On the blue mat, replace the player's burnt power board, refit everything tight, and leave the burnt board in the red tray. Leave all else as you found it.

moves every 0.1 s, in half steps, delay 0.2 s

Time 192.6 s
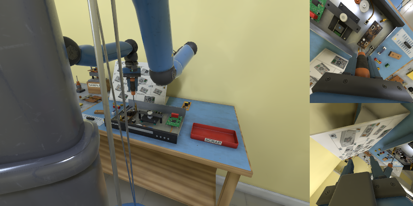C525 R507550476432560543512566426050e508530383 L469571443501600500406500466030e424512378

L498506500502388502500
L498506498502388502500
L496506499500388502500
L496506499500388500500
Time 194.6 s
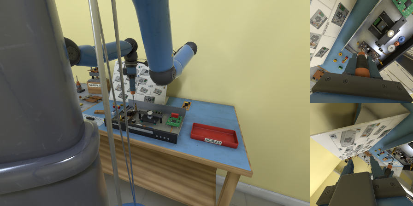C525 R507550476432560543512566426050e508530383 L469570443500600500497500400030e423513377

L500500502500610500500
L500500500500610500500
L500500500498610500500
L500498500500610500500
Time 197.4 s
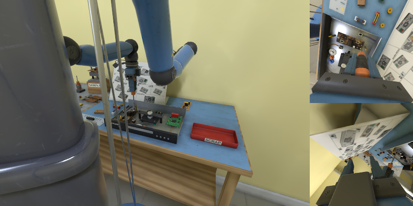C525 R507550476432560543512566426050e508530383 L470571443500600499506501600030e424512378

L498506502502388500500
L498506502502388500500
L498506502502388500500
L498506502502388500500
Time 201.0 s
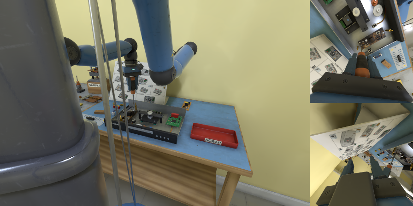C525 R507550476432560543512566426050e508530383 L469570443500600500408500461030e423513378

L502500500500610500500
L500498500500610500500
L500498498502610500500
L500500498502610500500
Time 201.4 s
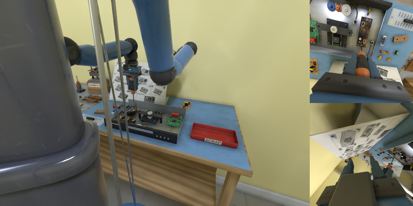C525 R507550476432560543512566426050e508530383 L469570443500600500414500551030e424512378

L500500498500610500500
L500498500500610500500
L500498500500610500500
L500500498500608500500
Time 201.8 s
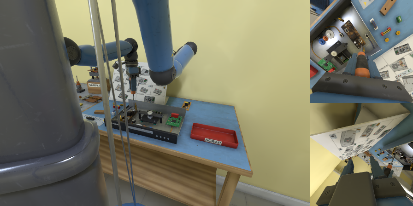C525 R507550476432560543512566426050e508530383 L469570443500600500470500595030e424513377

L500500498500610500500
L498498498502610500500
L498498498502610500500
L498500498500602500500
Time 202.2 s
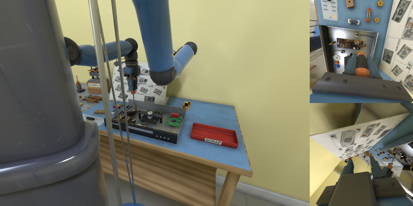C525 R507550476432560543512566426050e508530383 L469570443500600500550500587030e424512378

L500508500500564500500
L500514500500514500500
L500510500500458500500
L500510500500412500500
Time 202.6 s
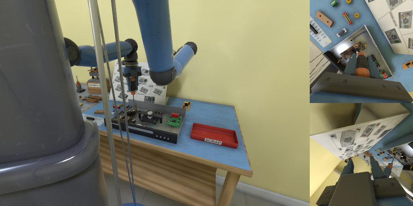C525 R507550476432560543512566426050e508530383 L469571443500600500589500545030e424513377

L500508500500392500500
L500508502500390500500
L500508502500388500500
L500506502500388500500
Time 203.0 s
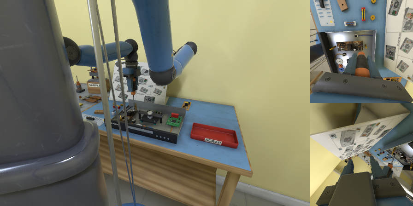C525 R507550476432560543512566426050e508530383 L469571443500600500537500593030e424512378

L498506500500388500500
L498506502502388500500
L498506502502388500500
L498506502500388500500
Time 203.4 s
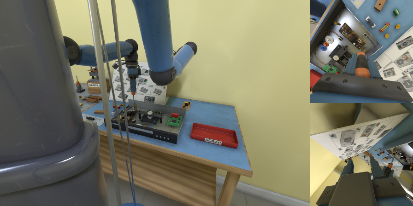C525 R507550476432560543512566426050e508530383 L470571443500600500456500590030e424512378

L498506502500388500500
L498506502502388500500
L498506500502388500500
L498506500502388500500
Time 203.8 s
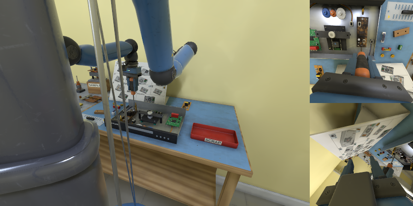C525 R507550476432560543512566426050e508530383 L469571443500600499404500528030e424512378

L496506499502388500500
L496506499500388500500
L498506502500388500500
L498506500500388502500
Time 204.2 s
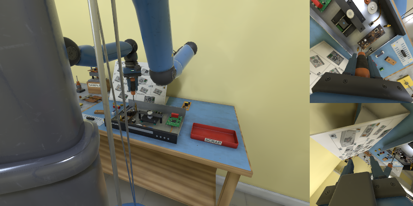C525 R507550476432560543512566426050e508530383 L469571443501600500410501457030e424513377

L498506500500388502500
L498506498500388502500
L498506498500388500500
L498506498500388500500
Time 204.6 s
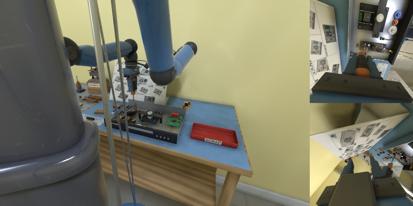C525 R507550476432560543512566426050e508530383 L469571443500600500471500404030e424512378

L498506498500388500500
L498506498500394502500
L498506498500434502500
L498506500500476500500
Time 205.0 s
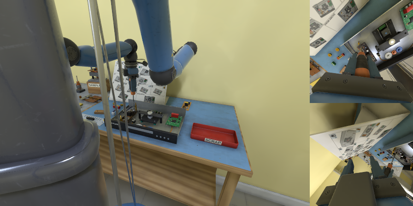C525 R507550476432560543512566426050e508530383 L469571443500600500558500419030e423513377

L498506500500494500500
hold
hold
R500500500500500500461 L498498500
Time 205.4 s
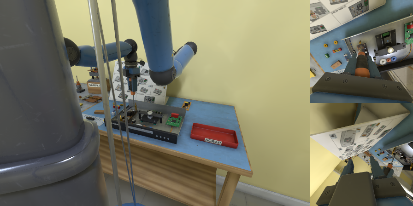C525 R507550476432560543512566426050e508530383 L469571443500600500566500425030e423513377

R497502497 L498486500
R482514480500496492500 L500462500
R463530455500492482500 L498442502
R442546430500486471500 L491424514502496498500
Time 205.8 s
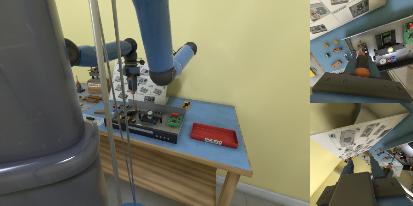C525 R506551474433561542514566426050e507531381 L469567443500600500567500425030e423513377

R429556415500480463500 L479414532507492497500
R424562407498474454500 L463410555509488496500
R427564406497468450500 L453414574511486494500
R428564408493464449500 L448416587513484495500
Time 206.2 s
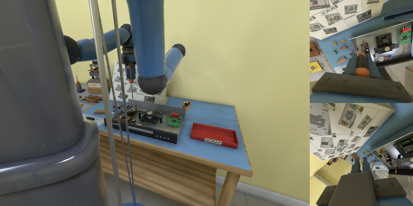C525 R494561459444575535537560429011e498534369 L466552448502600504569502428030e423511379

R430562409490462451500 L445422590513484495500
R431560407488462452500 L443422592514484493500
R431560405485462456500 L446426588514484491500
R431560405484464462500 L455438574514486493500
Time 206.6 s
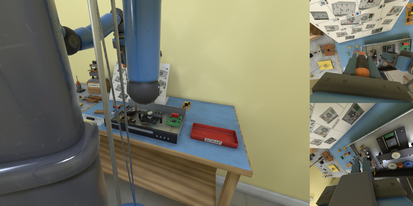C525 R476577436474595516577531444011e493535347 L452532469506599515579505438030e418502392

R432556409485468468500 L465454556509488496500
R441546425487476477500 L481474531505494497500
R455534443489484485500 L496492509502498498500
R474518470493492492500
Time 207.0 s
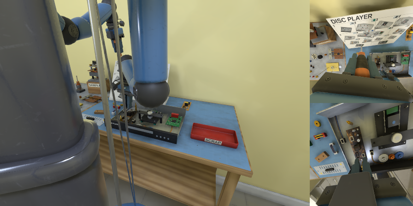C525 R463588419495600504592506461011e498534344 L444522482508597522584505446030e415496398

R490506490
hold
hold
hold
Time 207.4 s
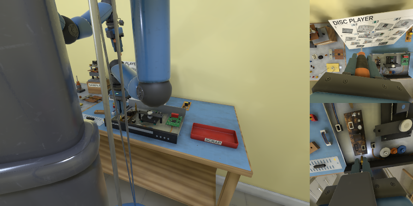C525 R459591413501600500594499466011e501534345 L445522482508597523584506446030e415495399

hold
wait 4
R500514502500502502500
R499532504
R499544504
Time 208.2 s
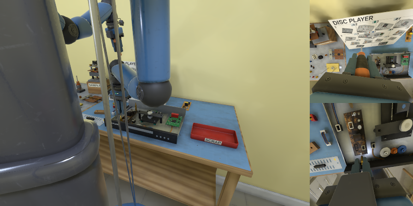C525 R459591413500600500594500466011e501534345 L445522482508597523584505446030e415495399

R500546502
R500536500
R500520500
R500508500
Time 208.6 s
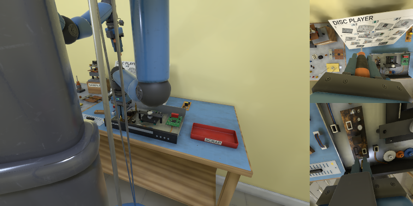C525 R458600414500600499594500465011e500534346 L445522482508597523584505446030e415495399

hold
hold
R500500500500500500496
hold
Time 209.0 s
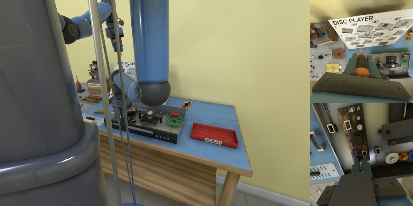C525 R458603414499600500594500465011e500534346 L445522482508597523584506446030e415495399

hold
hold
R500498500
R500494500
R500494500
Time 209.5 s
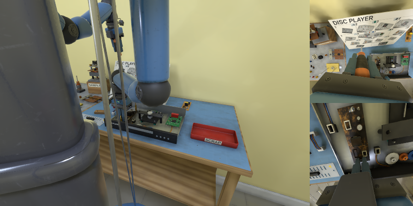C525 R459603414499600500594500465008e500534346 L445522482508597523584505446029e415495399

hold
hold
R500492500
R500482500
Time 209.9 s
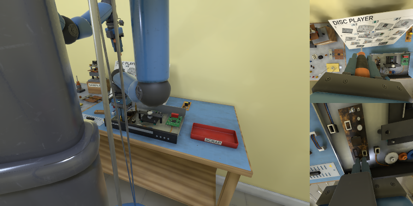C525 R459602414500600500594500465008e500534346 L445522482508597523584505446029e415495399

R500466498
R498452500
R493440503
R483440511
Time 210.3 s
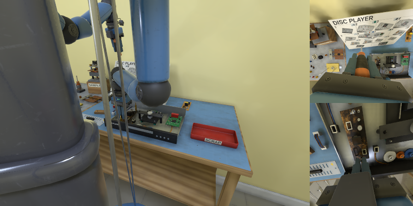C525 R459598414499600500594501465008e500534345 L445522482508597523584505446029e415495399

R457456525
R431478542
R415502553
R405520559
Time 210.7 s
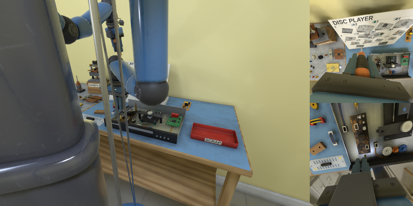C525 R454586416499600500594501465008e498535350 L445522482508597523584506446029e415495399

R403528560
R403530558
R408530555
R415530553
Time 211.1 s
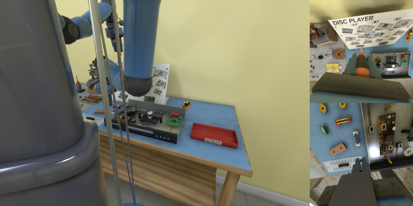C525 R434589429500600500594500465008e485534367 L445522482508597523584506446029e415495399

R431524542
R450518530
R476510515
L500498498
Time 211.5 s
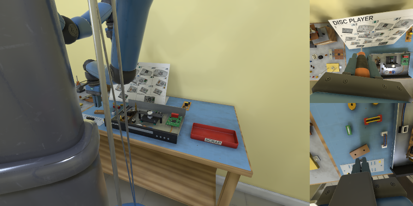C525 R415596440500600499594500465008e470529382 L445522482508597523584506446029e415495399

hold
hold
R500500500
hold
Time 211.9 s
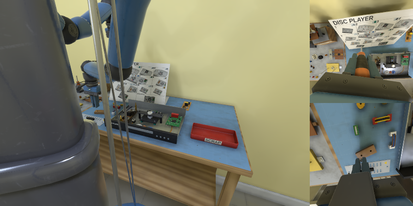C525 R412597442500600500594500465008e467527384 L445522482508597523584506446029e415495399

hold
hold
hold
hold
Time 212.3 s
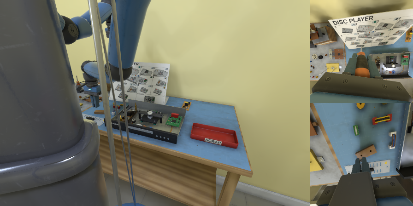C525 R412597442499600500594500465008e467527384 L444522482508597523584505446029e415495399

hold
hold
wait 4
R500510500
R502522500
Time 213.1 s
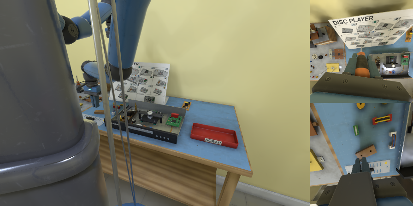C525 R412597442499600500594500465008e467527384 L444522482508597523584505446029e415495399

R502528502
R502530502
R500522500
R500512498
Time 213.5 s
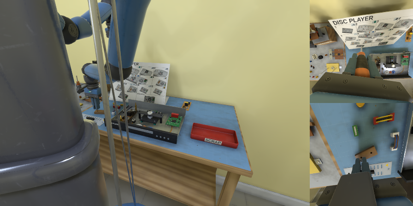C525 R412602442500600500594500465008e466526385 L445522482508597523584506446029e415495399

R500504500
hold
hold
hold
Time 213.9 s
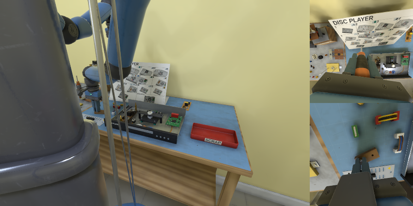C525 R412604442499600500594500465008e466526386 L444522482508597523584505446029e415495399

R500502498500500500507
hold
hold
hold
R500492500
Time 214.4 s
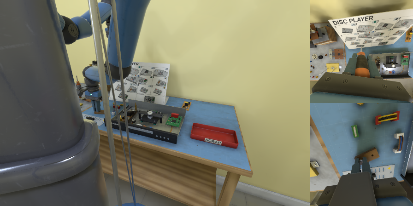C525 R413605442499600500594501465015e466526386 L445522482508597523584505446029e415495399

R504478501
R520462500
R547448500
R578446501
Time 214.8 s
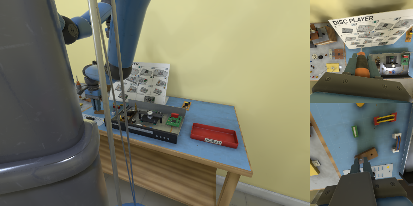C525 R413602442499600500594501465015e467527385 L444522482508597523584505446029e415495399

R606454503
R622468503
R629480502500500498500
R628490504
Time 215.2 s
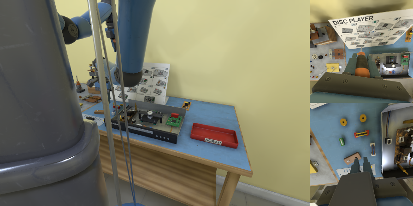C525 R435591443499600500594501465015e480532376 L445522482508597523584505446029e415495399

R628496504
R614504503
R590512502
R559512501
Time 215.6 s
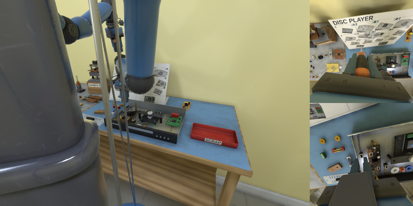C525 R460589444499600500594501465015e488534370 L445522482508597523584505446029e415495399

R527506500
hold
hold
hold
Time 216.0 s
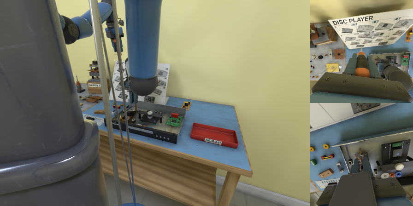C525 R470591444500600500594500465015e491535367 L445522482508597523584506446029e415495399

R500500500
hold
hold
hold
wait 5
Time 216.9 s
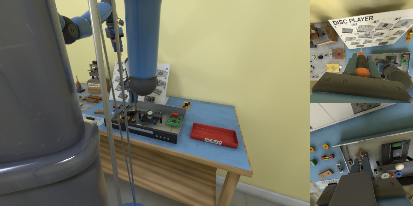C525 R470591444500600500594500465015e491535367 L444522482508597523584505446029e415495399

R500506498500500500497
R500514498
R500524498
R500534498
R500540498
R500538498
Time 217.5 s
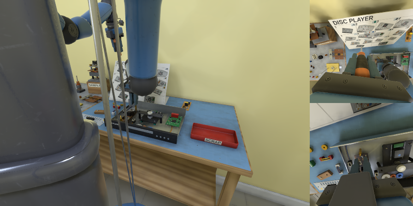C525 R470595444500600500594500465012e491535366 L444522482508597523584505446029e415495399

R500526500
R498514500
R498506500
hold
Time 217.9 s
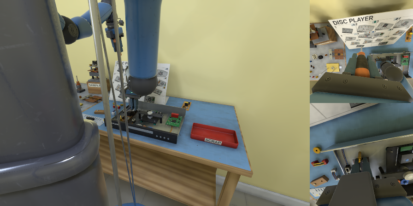C525 R470602444500600500594500465012e491535367 L445522482508597523584505446029e415495399

hold
hold
R500502500500500500496
hold
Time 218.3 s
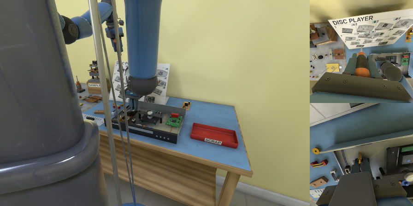C525 R470603444500600500594500465012e490535367 L445522482508597523584506446029e415495399

hold
hold
hold
hold
R496500501
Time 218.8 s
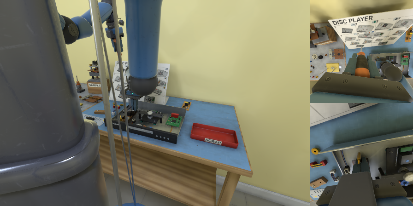C525 R471603444501600500594500465006e491535367 L445522482508597523584506446029e415495399

R496496501
R496494499
hold
hold
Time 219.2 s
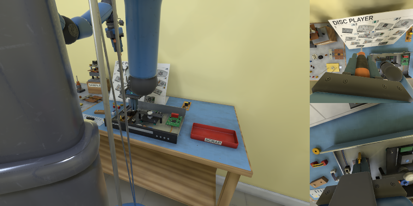C525 R470602444500600500594500465006e490535367 L444522482508597523584505446029e415495399

hold
hold
hold
hold
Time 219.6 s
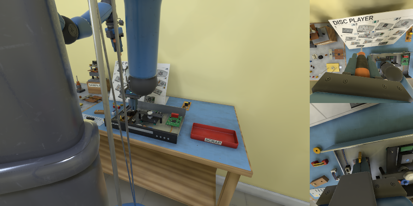C525 R470602444500600500594500465006e490535367 L444522482508597523584506446029e415495399

hold
R498490500
R500478500
R500458500
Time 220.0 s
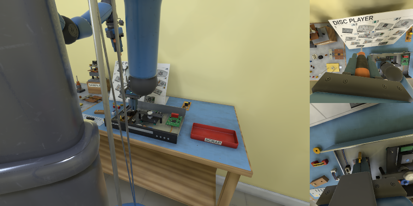C525 R470601444500600500594500465006e491535367 L444522482508597523584505446029e415495399

R498442500
R483428502
R461424508
R427444515
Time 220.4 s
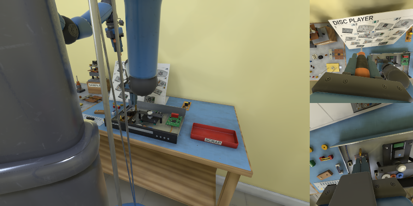C525 R469591444500600500594500465006e491535366 L445522482508597523584505446029e415495399

R398474516
R381502510
R377526501
R381546492
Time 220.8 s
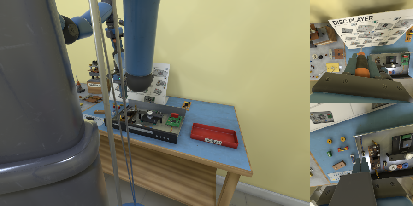C525 R452582447500600501594500465006e486533373 L445522482508597523584506446029e415495399

R392558486
R420562484
R448554486
R475532492
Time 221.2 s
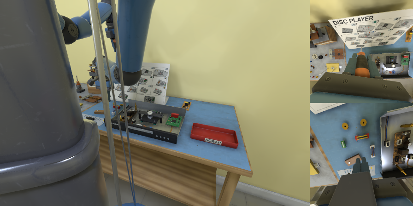C525 R425594444501600500594499465006e474530381 L444522482508597523584505446029e415495399

R494512499
hold
hold
hold
